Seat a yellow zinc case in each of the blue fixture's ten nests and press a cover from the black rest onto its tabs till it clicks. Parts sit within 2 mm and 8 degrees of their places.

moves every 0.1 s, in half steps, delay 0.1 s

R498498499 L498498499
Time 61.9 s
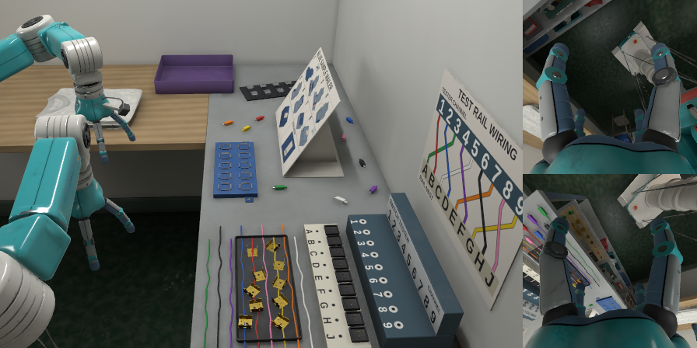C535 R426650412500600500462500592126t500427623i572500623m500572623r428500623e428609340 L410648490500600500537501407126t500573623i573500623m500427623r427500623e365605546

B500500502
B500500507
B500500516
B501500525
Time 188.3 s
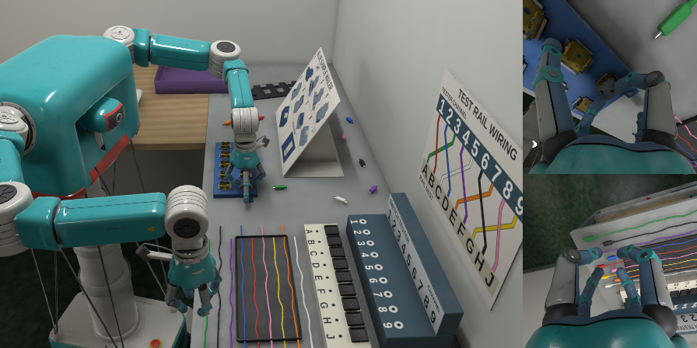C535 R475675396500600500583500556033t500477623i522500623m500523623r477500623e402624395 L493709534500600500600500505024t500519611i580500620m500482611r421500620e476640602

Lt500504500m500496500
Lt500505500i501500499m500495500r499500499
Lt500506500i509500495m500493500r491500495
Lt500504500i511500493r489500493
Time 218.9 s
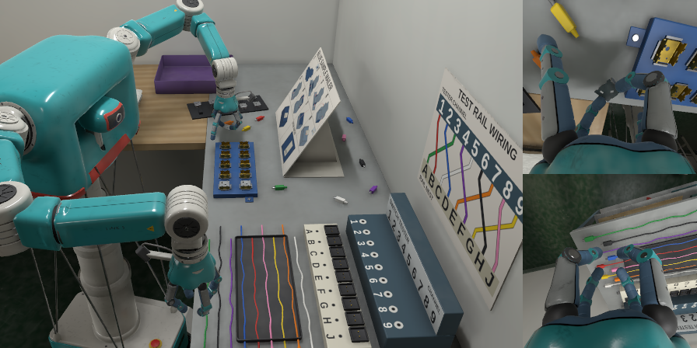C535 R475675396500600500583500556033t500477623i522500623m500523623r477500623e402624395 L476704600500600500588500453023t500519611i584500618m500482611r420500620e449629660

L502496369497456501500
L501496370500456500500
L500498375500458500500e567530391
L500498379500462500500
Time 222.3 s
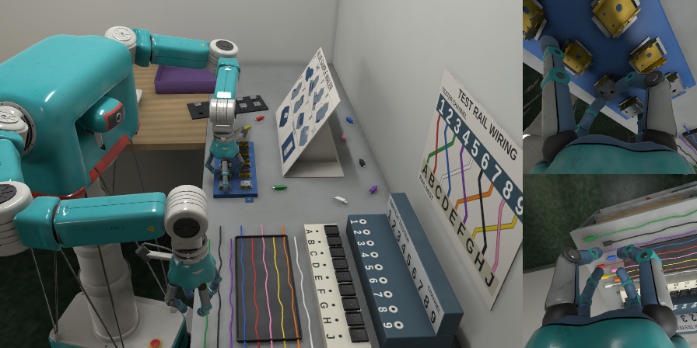C535 R475675396500600500583500556033t500477623i522500623m500523623r477500623e402624395 L478710547500600500600500507024t500519610i583500619m500482610r420500620e473645619

hold
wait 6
Lt500498499i503500498m500503499
Lt500499500i501500500m500501500
L497500501t500501500m500499500
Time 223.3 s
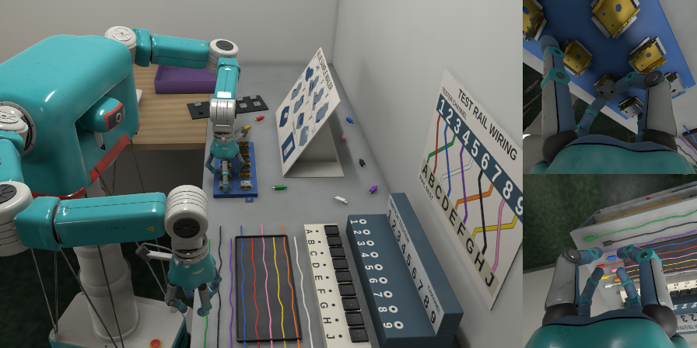C535 R475675396500600500583500556033t500477623i522500623m500523623r477500623e402624395 L478710547500600500600500507024t500519610i583500619m500482610r420500620e473645619

Lt500503500m500498500
Lt500504500m500496500
Lt500505500m500494500r499500499
Lt500505500i506500496m500493500r491500495
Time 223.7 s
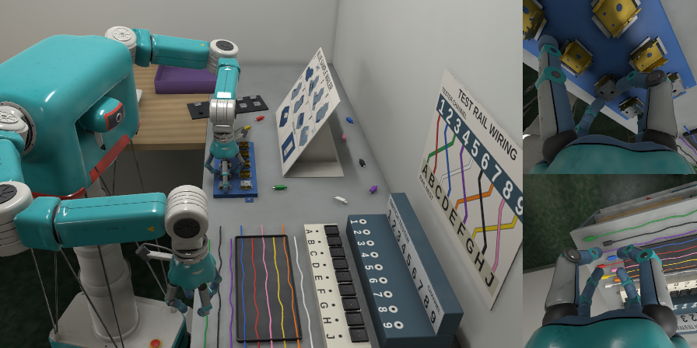C535 R475675396500600500583500556033t500477623i522500623m500523623r477500623e402624395 L478710547500600500600500507030t500522610i584500618m500479610r421500620e473645619

L498496499i509500494m500495501r489500494
Lt500502501i510500492r490500493
Li507500494r492500494
Li506500495r497500497
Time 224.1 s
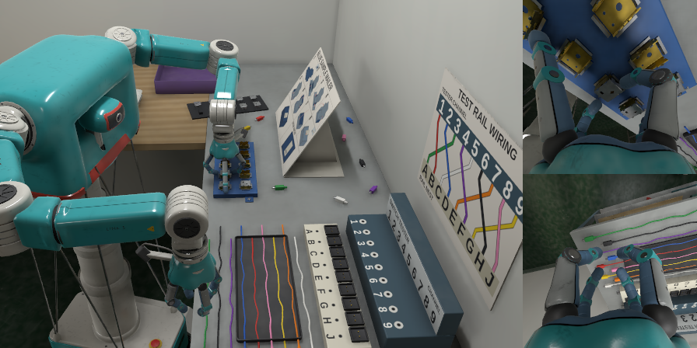C535 R475675396500600500583500556033t500477623i522500623m500523623r477500623e402624395 L478710547500600500600500507039t500527611i591500613m500474611r409500613e473645618

L496492499i506500495r494500495
L490488500i503500497r496500497
L476490503500502500500i502500498
L466496504
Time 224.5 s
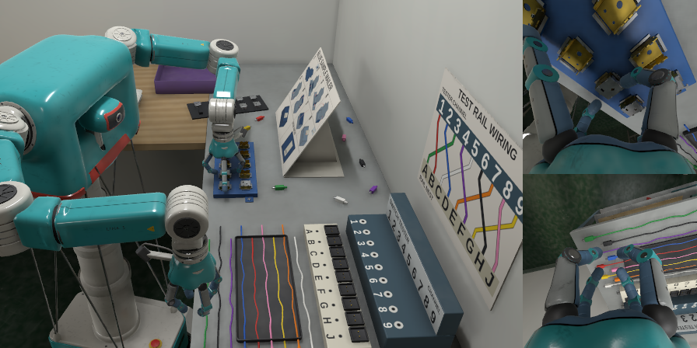C535 R475675396500600500583500556033t500477623i522500623m500523623r477500623e402624395 L476709547500600500600500507040t500527611i595500609m500474611r404500609e473645619

L470502501500502500500
L483510500500504500500
L492520502
L493526500
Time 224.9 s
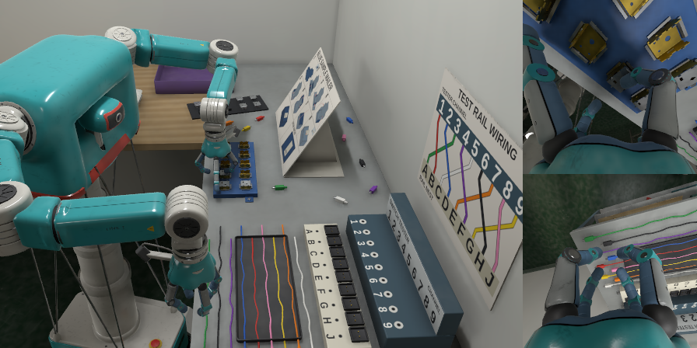C535 R475675396500600500583500556033t500477623i522500623m500523623r477500623e402624395 L472710547501600500600499505039t500526610i596500609m500474611r404500609e473646619

L492524502
L492520502
Lt500503506
L492518502501500506500t500503507
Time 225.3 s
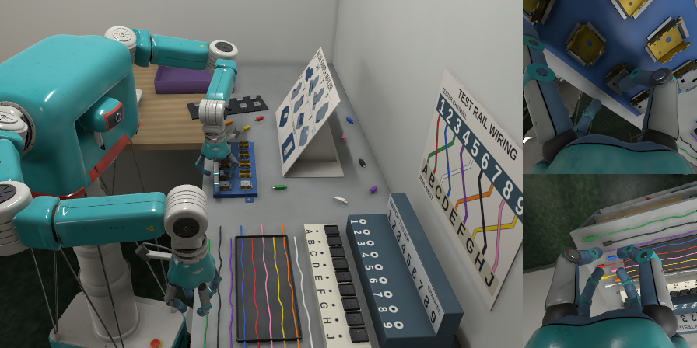C535 R475675396500600500583500556033t500477623i522500623m500523623r477500623e402624395 L472711547503600499600497505038t500525606i596500608m500474611r404500609e472646619

L492516502t500501506m500502500
L492508502t500502504i499500501m500504498r501500501
L492500502t500500503i495500504m500506497r504500503
L492494502t500499502m500505498r505500504
L495488504i495500504m500504499r505500504
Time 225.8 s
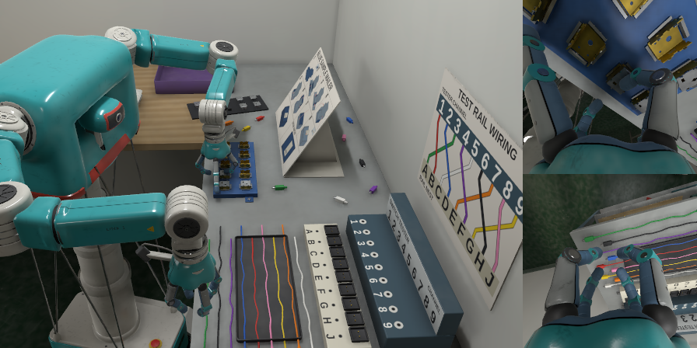C535 R475675396500600500583500556033t500477623i522500623m500523623r477500623e402624395 L471710547501600500600499505034t500525608i594500611m500478609r407500611e473646619

L499480509t500500502i504500497m500497502r496500497
L501476520500504500500
L505482547500516500500m500496502
L509490576500526500500
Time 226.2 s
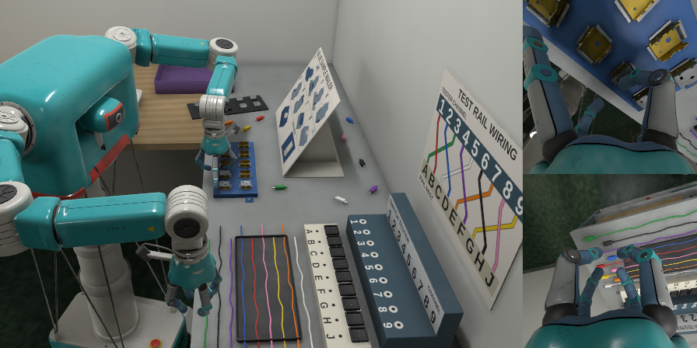C535 R475675396500600500583500556033t500477623i522500623m500523623r477500623e402624395 L471707550500600500600500502034t500525611i596500609m500477610r405500609e472643624

L513496603500532500500
L514498618500536500500
L516498627500538500500
L516498629500540500500e431454598
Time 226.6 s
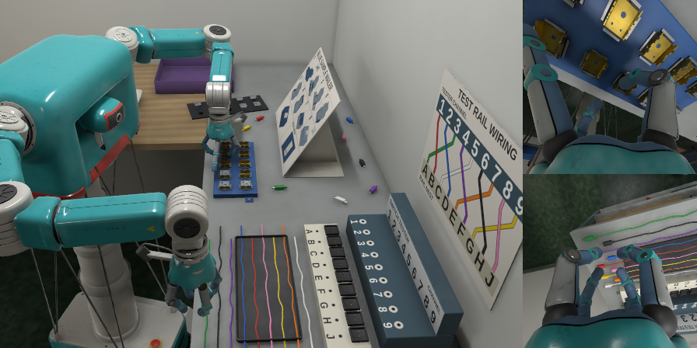C535 R475675396500600500583500556033t500477623i522500623m500523623r477500623e402624395 L474706574500600500597500477036t500525611i597500608m500476611r404500609e461636647

L516498629500542500500
L515498628500542500500
L515498631501542498500
L516496629501542498500
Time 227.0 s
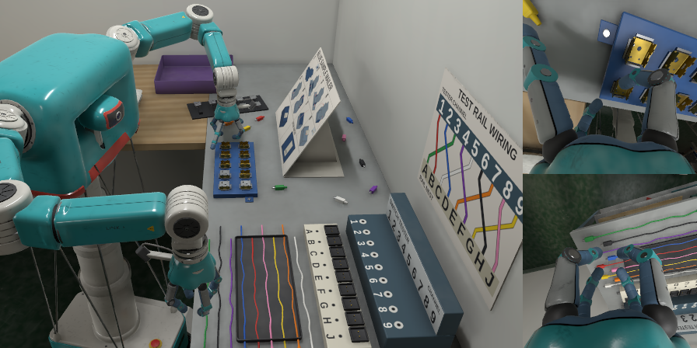C535 R475675396500600500583500556033t500477623i522500623m500523623r477500623e402624395 L478706603500600500585500448036t500525611i597500608m500476611r404500609e443626665

L516496629500542500500
L516498629500542500500
L518498630501542498500
L517498628501540498500
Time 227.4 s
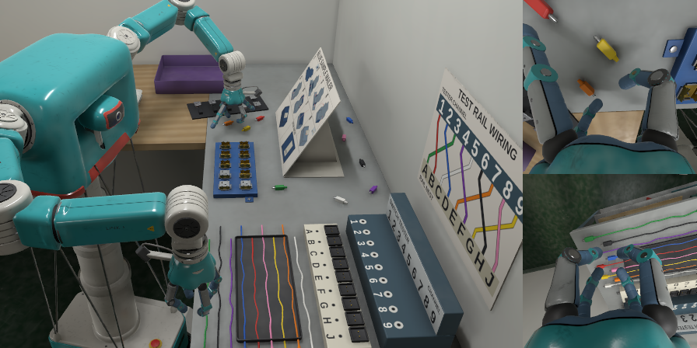C535 R475675396500600500583500556033t500477623i522500623m500523623r477500623e402623395 L481706632500600499565500424036t500525611i597500608m500476611r404500609e429618672

L516498622500538500500
L515498614502536501500
L511502594503530499500
L507508568501524498500
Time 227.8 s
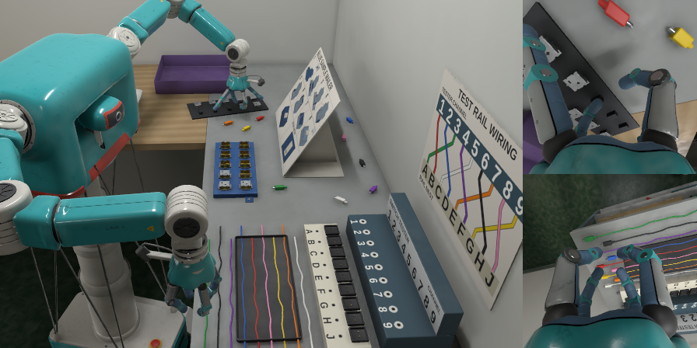C535 R475675396500600500583500556033t500477623i522500623m500523623r477500623e402623395 L485706658500600500542500409036t500525611i597500608m500476611r404500609e424615673

L503512538500514500500
L500512514
L501508503
hold
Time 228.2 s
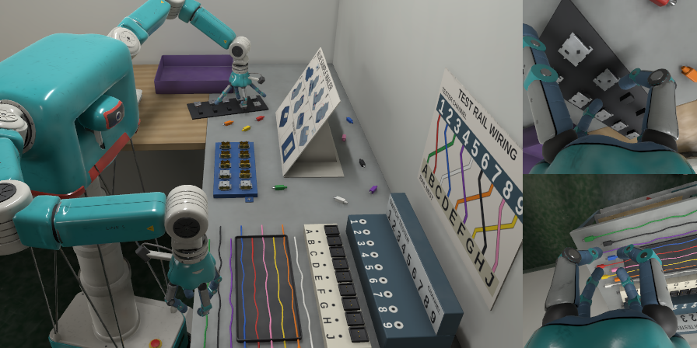C535 R475675396500600500583500556033t500477623i522500623m500523623r477500623e402623395 L485709665500600500534500406036t500525611i597500608m500476611r404500609e424616673

hold
hold
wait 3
L502500501
L506502502
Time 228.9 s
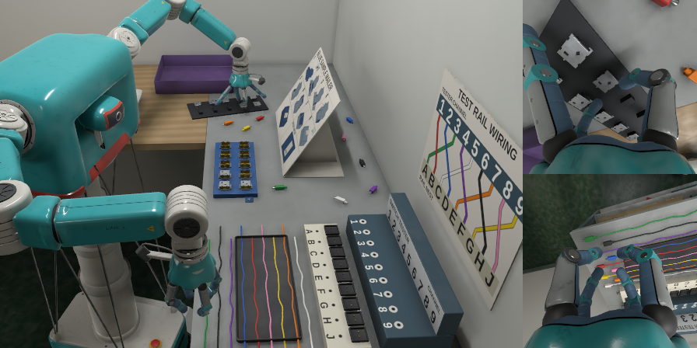C535 R475675396500600500583500556033t500477623i522500623m500523623r477500623e402623395 L486710665500600500534500406036t500525611i597500608m500476611r404500609e425617673

L506502502500502500500
L504500501
hold
hold
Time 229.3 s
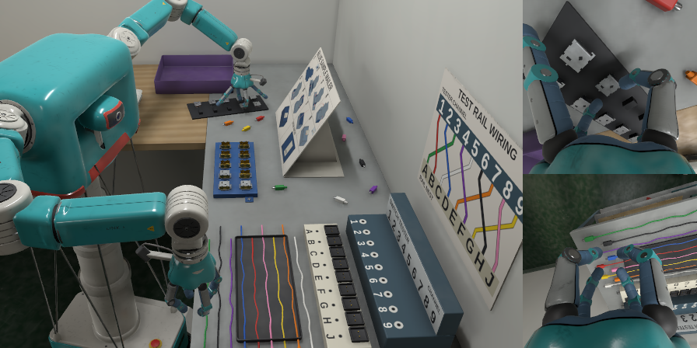C535 R475675396500600500583500556033t500477623i522500623m500523623r477500623e402623395 L487710665500600500533500406036t500525611i597500608m500476611r404500609e426618673

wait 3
L499506502
L499512502
L498512499
L498508499
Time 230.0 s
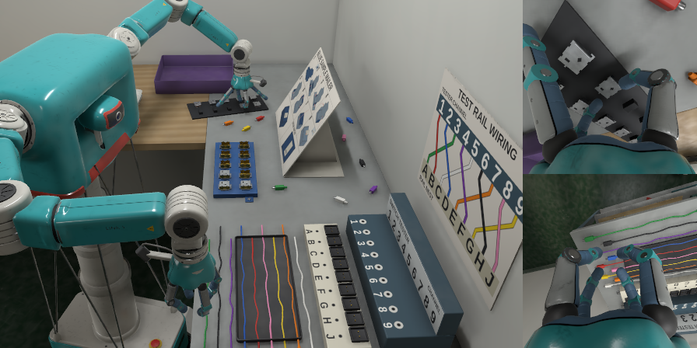C535 R475675396500600500583500556033t500477623i522500623m500523623r477500623e402623395 L487712665500600500533500406036t500525611i597500608m500476611r404500609e426619673

hold
L499498502
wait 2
Lt500495500m500504500
Lt500494500m500505500
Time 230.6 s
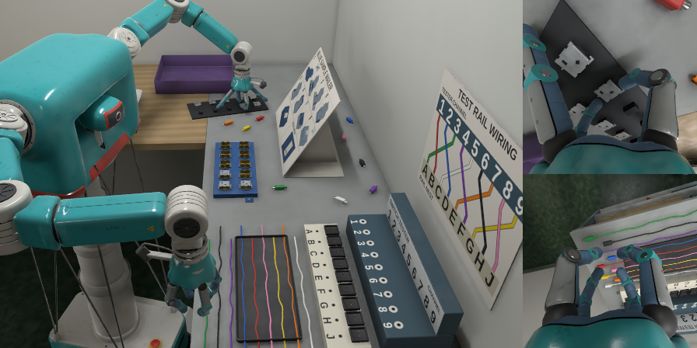C535 R475675396500600500583500556033t500477623i522500623m500523623r477500623e402623395 L487713665500600500533500406036t500525611i597500608m500476611r404500609e427619673

Lm500505500
Lt500497500m500505500
Lt500497500m500505500
Lt500500499i499500501m500503498
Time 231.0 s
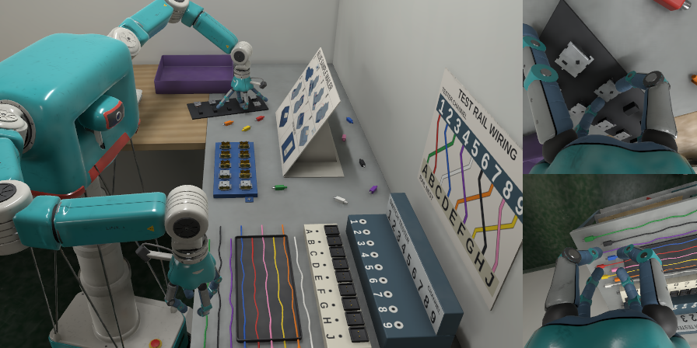C535 R475675396500600500583500556033t500477623i522500623m500523623r477500623e402623395 L487713665500600500533500406025t500519611i597500608m500481612r404500609e427619673

Lt500499498i497500503m500505496r503500503
Li494500505r506500505
Lt500496498i493500505m500505498r506500505
L497486501i494500504m500504499r505500504
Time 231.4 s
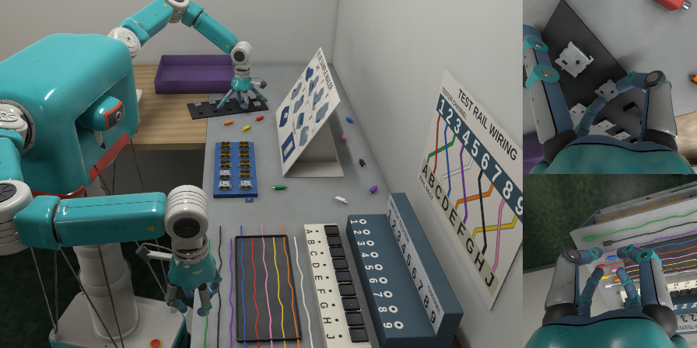C535 R475675396500600500583500556033t500477623i522500623m500523623r477500623e402623395 L487713665500600500533500406024t500520610i592500612m500482610r408500612e427619673

L499472497500498500500i495500504r505500504
L501460481500488500500i494500504m500505498
L500456457500476500500
L500470425500470500500i497500502
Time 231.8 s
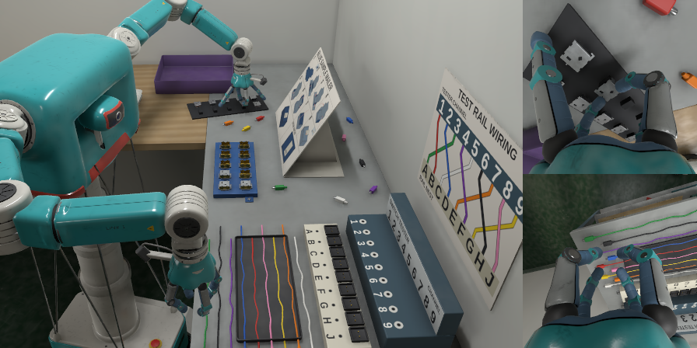C535 R475675396500600500583500556033t500477623i522500623m500523623r477500623e402623395 L487707662500600500539500408024t500519610i585500617m500482611r413500616e425616673

L502486400500468500500i497500501
L504496384500464500500
L505496378500462500500
L502498379500462500500i498500501
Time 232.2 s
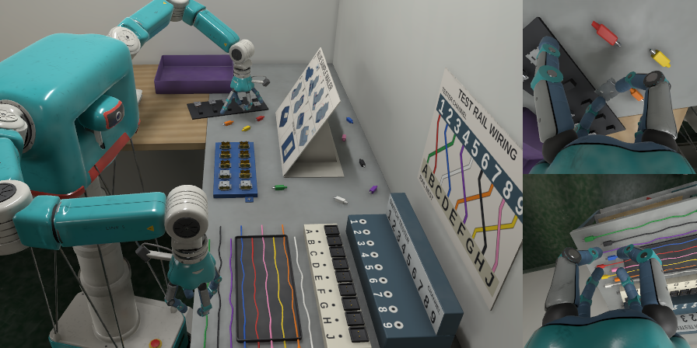C535 R475675396500600500583500556033t500477623i522500623m500523623r477500623e402623395 L488704640500600500561500421024t500519611i581500619m500482611r413500616e432620671

L502498379500460500500
L504496377497460501500e566534460
L502498379497460501500e569532452
L502498379500458500500t500498500m500504499e570534443
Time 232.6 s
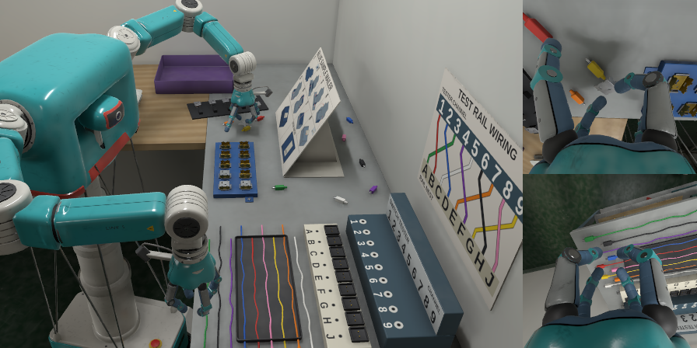C535 R475674396500600500583500556033t500477623i522500623m500523623r477500623e402623395 L490704612500600500582500443017t500516609i579500620m500486609r413500616e446628662

L502498383500460500500t500500502i517500489m500498502r490500492e567536437
L502496426500474500500t500501501i516500489m500500501r491500492
Lt500500502m500497502r493500494
Lt500500501i505500496r496500497
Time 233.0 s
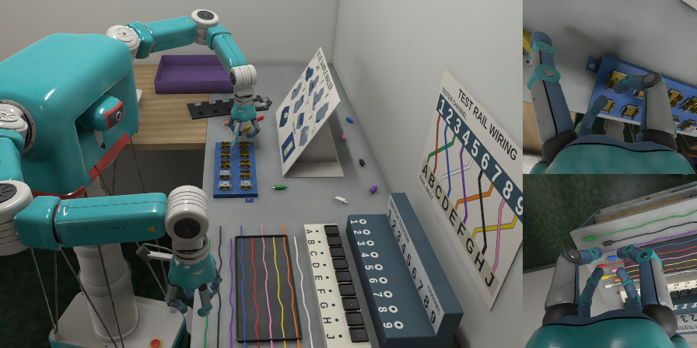C535 R475675396500600500583500556033t500477623i522500623m500523623r477500623e402623395 L491704593500600500593500462016t500516610i591500613m500486610r408500612e455632654

L497496501t500502501m500496501
L499490502t500510500i501500499m500489500
L498482506t500513501m500487500
L495482528r499500499
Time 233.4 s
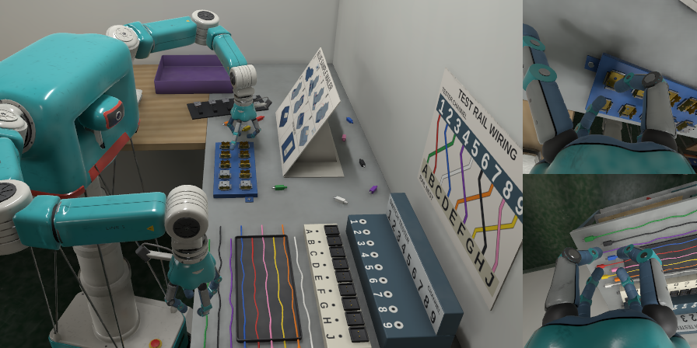C535 R475675396500600500583500556033t500477623i522500623m500523623r477500623e402623395 L491703593500600500593500463029t500522611i596500609m500479611r405500610e455631654

L491486552t500504500
L490492575t500501499
L489496594
L489498599
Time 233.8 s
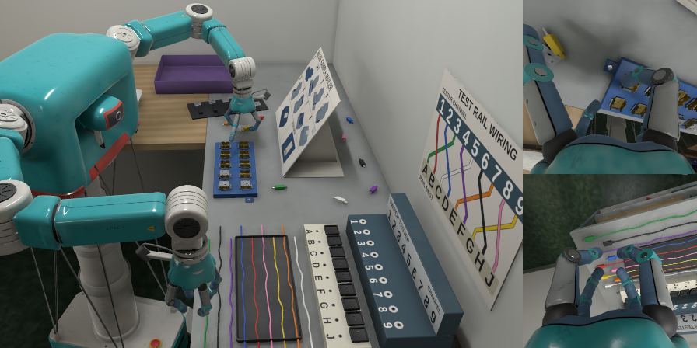C535 R475675396500600500583500556033t500477623i522500623m500523623r477500623e402623395 L489701606500600500593500463044t500529611i596500608m500471611r405500610e445626663

L488502596
L490514575
L492526550
L496528527
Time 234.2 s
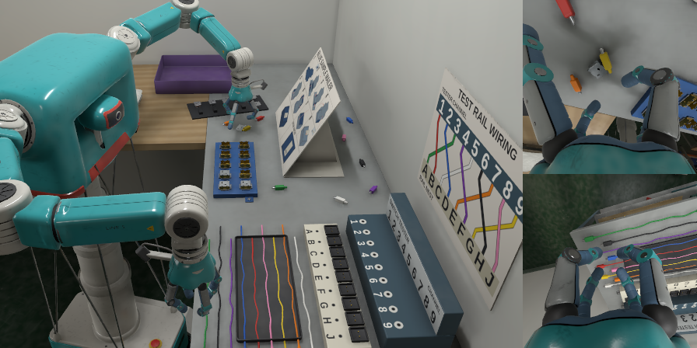C535 R475675396500600500583500556033t500477623i522500623m500523623r477500623e402623395 L487704624500600500593500463044t500529611i596500608m500471611r405500610e436622669

L499520509
L500508500
hold
hold
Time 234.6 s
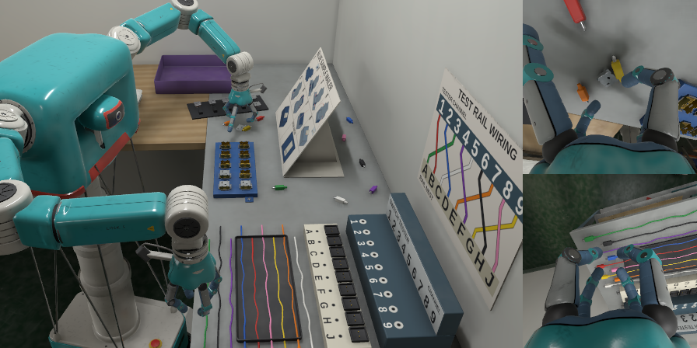C535 R475675396500600500583500556033t500477623i522500623m500523623r477500623e402623395 L487708627500600500593500463044t500529611i596500608m500471611r405500610e436624669

hold
hold
L497500501500462500500t500495500m500505500
L497504501500422500500t500496499i499500501m500504499r499500499
L498504503500404500500t500496500i501500500m500503500
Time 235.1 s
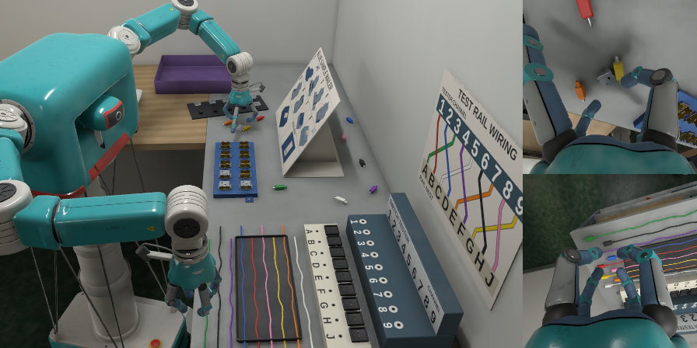C535 R475675396500600500583500556033t500477623i522500623m500523623r477500623e402623395 L487708626500600500600500491038t500525611i596500609m500474611r405500610e436624669

L498504503500398500500t500499500i500500501m500502499e500496500
L499504502500394500500t500497499i496500503m500505498r501500501
L497502501500396500500t500501500i499500500m500501500r498500498
L496504502500412500500t500498499i498500501m500504499r500500499
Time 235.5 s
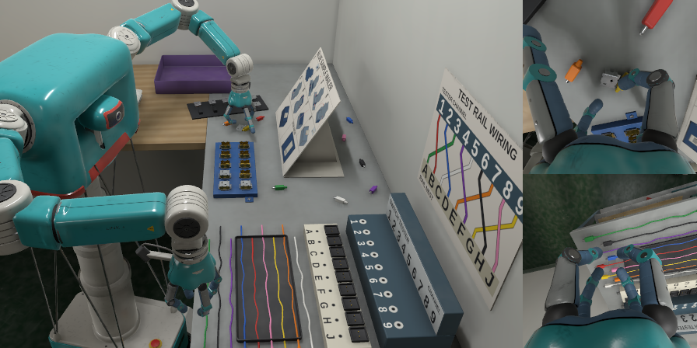C535 R475675396500600500583500556033t500477623i522500623m500523623r477500623e402623395 L486710627500600500577500564032t500523610i594500611m500477610r406500611e436624669

L498504503500430500500t500501501i503500498m500499501r498500498
L499504502500460500500i501500499r497500497
L497502501t500501501i502500499r497500497
L497500501m500499501r497500497
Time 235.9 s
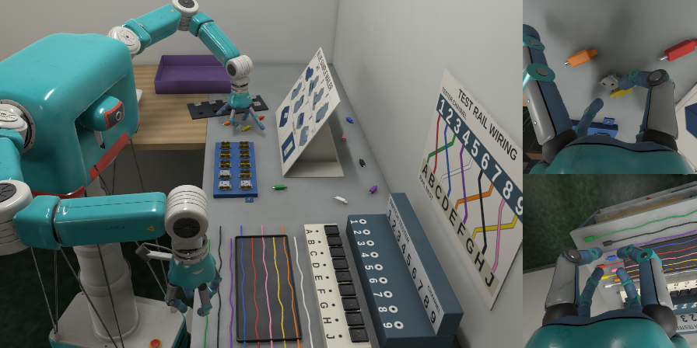C535 R475675396500600500583500556033t500477623i522500623m500523623r477500623e402623395 L486711627500600500551500586033t500524611i595500609m500477610r407500611e436625669

hold
L499498502
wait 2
L498502499512496493500
L499508494523494487500
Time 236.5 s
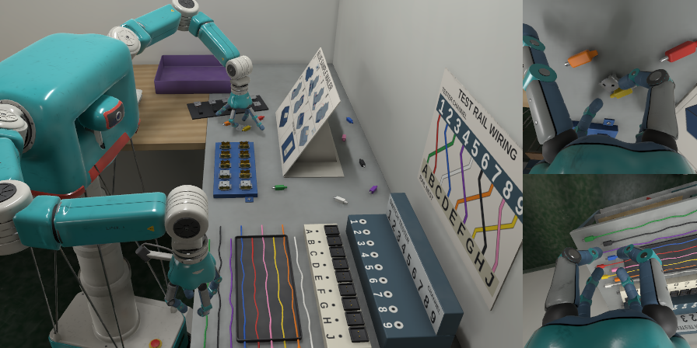C535 R475675396500600500583500556033t500477623i522500623m500523623r477500623e402623395 L486711628501600502551498586034t500524611i597500608m500476611r407500612e437625669

L500510493526494484500
L501510496525494485500
L500512500516496491500
L501512503
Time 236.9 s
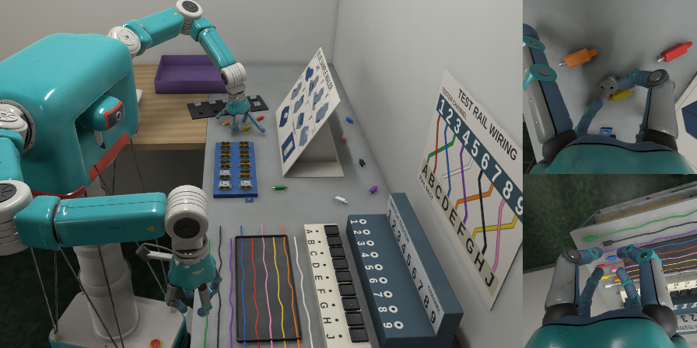C535 R475675396500600500583500556033t500477623i522500623m500523623r477500623e402623395 L487714627511597520546477586034t500524611i597500608m500476611r407500612e441629667

L501510503
L499506502
L499504502
hold
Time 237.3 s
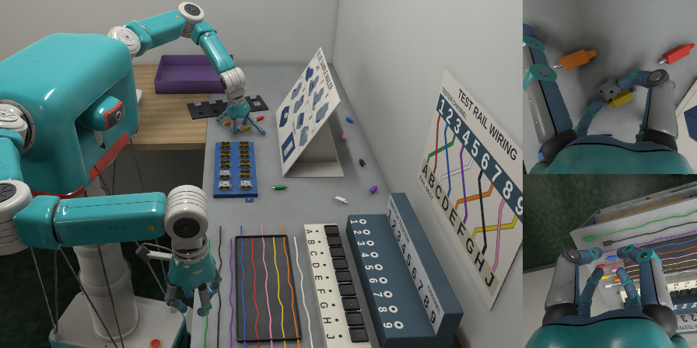C535 R475675396500600500583500556033t500477623i522500623m500523623r477500623e402623395 L487716627511597521546476586033t500524611i597500608m500478610r407500612e441630666

Lm500498502
hold
Lt500495500m500502502
Lm500503501
Lt500495500m500504501
Lt500496500m500504501
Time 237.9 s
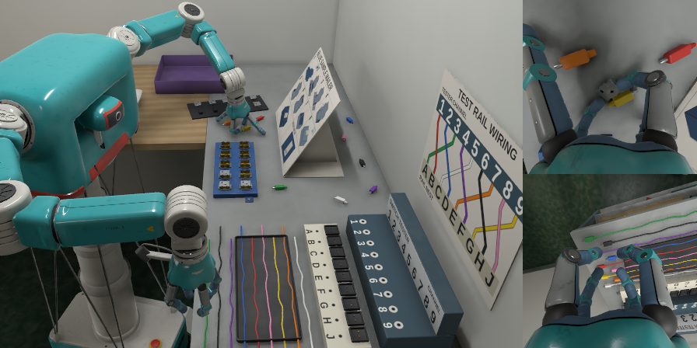C535 R475675396500600500583500556033t500477623i522500623m500523623r477500623e402623395 L487716627511597521546477586026t500520611i597500608m500480610r407500612e441630666

Lt500501500m500499501
Lt500499498i499500501m500503498r497500498
Lt500498497i496500504m500504497r501500500
L499498502i494500505m500504498r503500502
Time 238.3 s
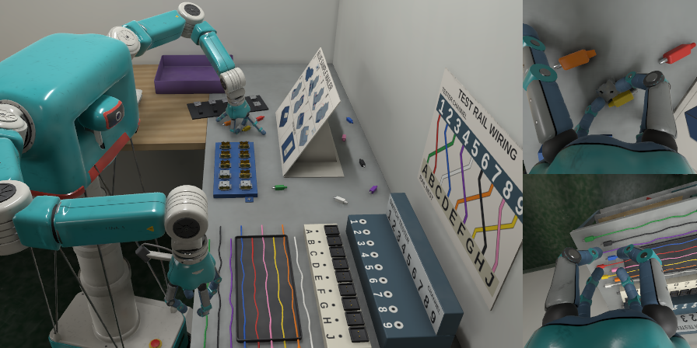C535 R475675396500600500583500556033t500477623i522500623m500523623r477500623e402623395 L487716627511597521546477586025t500519611i596500609m500481610r407500611e441630666

L499492502t500497499i494500505m500505498r505500504
L499484502i495500504r505500504
L499476502i495500504r506500504
L497472501
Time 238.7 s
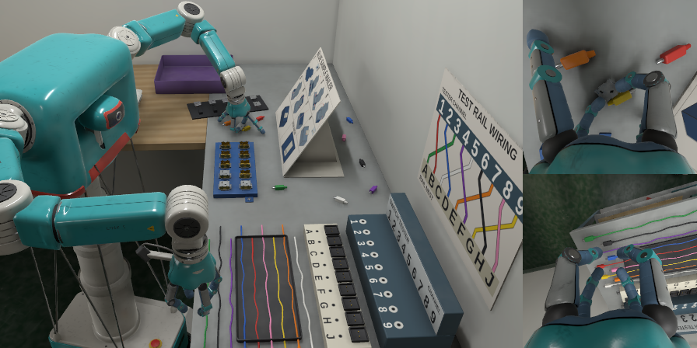C535 R475675396500600500583500556033t500477623i522500623m500523623r477500623e402623395 L487713627511597521546476586024t500519611i589500615m500481610r413500616e440629667

L497472501r504500502
L500480500r504500502
L500488500r505500503
hold
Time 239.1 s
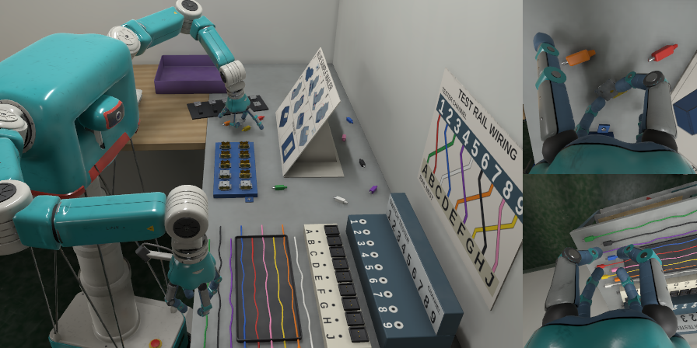C535 R475675396500600500583500556033t500477623i522500623m500523623r477500623e402623395 L487709627511597521546476586024t500519611i587500616m500481610r418500619e439627667

hold
hold
L498486499497512501500
L500474493496526502500
L501474469495532504500
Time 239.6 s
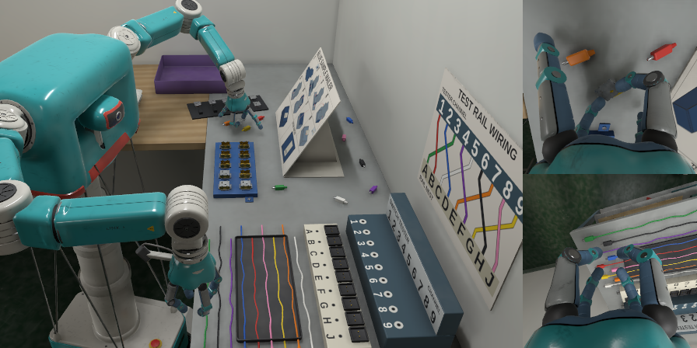C535 R475675396500600500583500556033t500477623i522500623m500523623r477500623e402623395 L487708627512597519551478583024t500519611i586500617m500481610r421500620e438625668

L500480442494532506500e521502487
L503488413493534507500e545514470
L506494395494536506500
L507498386494538506500
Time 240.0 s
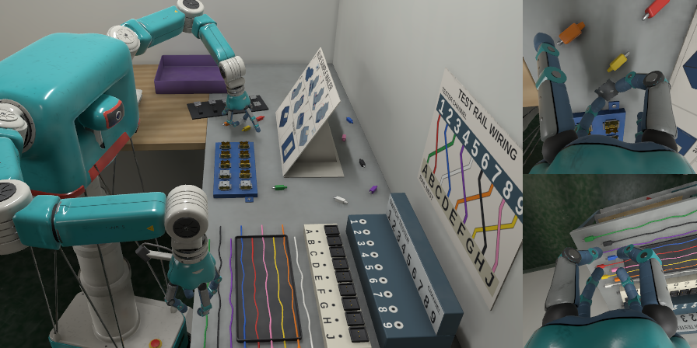C535 R475674396500600500583500556033t500477623i522500623m500523623r477500623e402622395 L488704612511599511572484568024t500519611i586500617m500481610r421500620e447628662

L506498381494538508500
L507496379494538508500
L507496379496538507500e564528416
L507496379496538507500e559518412
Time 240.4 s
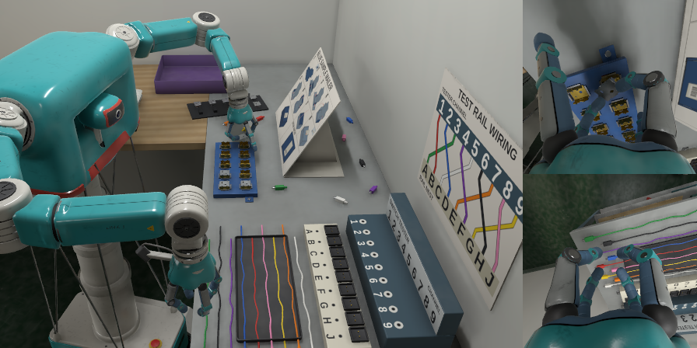C535 R475675396500600500583500556033t500477623i522500623m500523623r477500623e402623395 L490704585508600504589491544024t500519611i586500617m500481610r421500620e461636646

L506496381496536507500
L506496388497534508500
L505500400498532506500
L503502417499526504500
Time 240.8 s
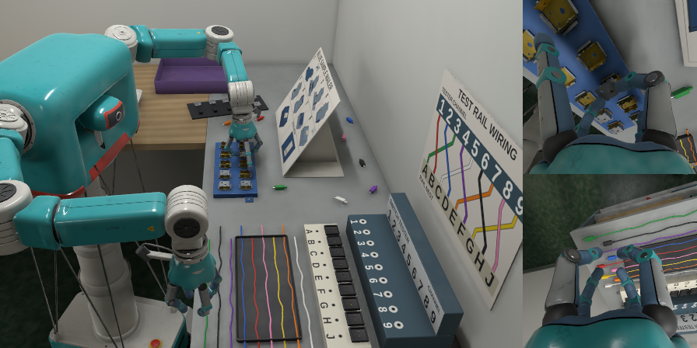C535 R475675396500600500583500556033t500477623i522500623m500523623r477500623e402623395 L492704559502600501598497518024t500519611i586500617m500482610r421500620e472640625

L502504436499520504500
L500508464
L499510487
L498506499498500499500
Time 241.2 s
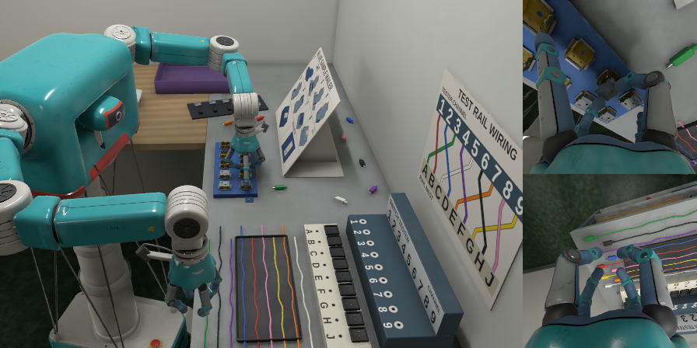C535 R475675396500600500583500556033t500477623i522500623m500523623r477500623e402623395 L493706548500600500600500506024t500519611i586500617m500482610r421500620e474641617

hold
hold
hold
hold
hold
